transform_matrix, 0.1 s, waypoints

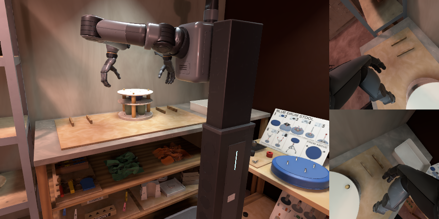R 566 -69 1081, -11 47 -87, 21 -85 -48, 75, tips 17 1 124, 28 92 125, 6 93 125, -17 93 121. L 539 308 1088, 8 -45 -89, 17 -87 45, 75, tips 16 -1 124, 28 -92 125, 6 -93 125, -17 -93 121. Base. Camera -695 681 1240, 83 -50 -25, -51 -86 2
right matrix: 0.970 0.213 -0.114 0.566 0.241 -0.849 0.471 -0.069 0.003 -0.485 -0.875 1.081; gripper: 0.075; thumb: 0.017 0.001 0.124; index: 0.028 0.092 0.125; middle: 0.006 0.093 0.125; ring: -0.017 0.093 0.121
left matrix: 0.981 0.173 0.084 0.539 0.192 -0.874 -0.445 0.308 -0.004 0.453 -0.891 1.088; gripper: 0.075; thumb: 0.016 -0.001 0.124; index: 0.028 -0.092 0.125; middle: 0.006 -0.093 0.125; ring: -0.017 -0.093 0.121
base: 0.000 0.000 0.000

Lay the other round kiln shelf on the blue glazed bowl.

done
